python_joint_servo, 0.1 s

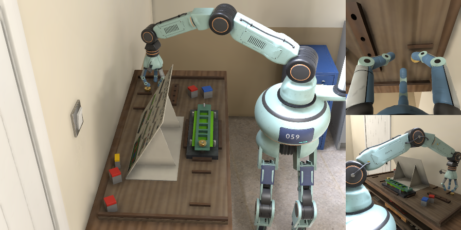R joints 105 59 58 8 65 15, -184 -644 71, 1 0 -100, -55 -84 0, 42, tips 0 -29 146, 25 15 147, -25 14 146. Torso joints 287. Base. Camera 1689 -372 1165, -82 -8 -56, -8 100 -3
arm.servo_j([1.828, 1.029, 1.009, 0.139, 1.141, 0.263])
arm.gripper.move(0.042)
arm.move_thumb(0.000, -0.029, 0.146)
arm.move_index(0.025, 0.015, 0.147)
arm.move_middle(-0.025, 0.014, 0.146)
torso.move(0.287)
base.move(0.000, 0.000, 0.000)

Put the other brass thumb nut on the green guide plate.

arm.servo_j([1.834, 1.144, 0.805, 0.128, 1.223, 0.230])
arm.move_middle(-0.024, 0.014, 0.146)
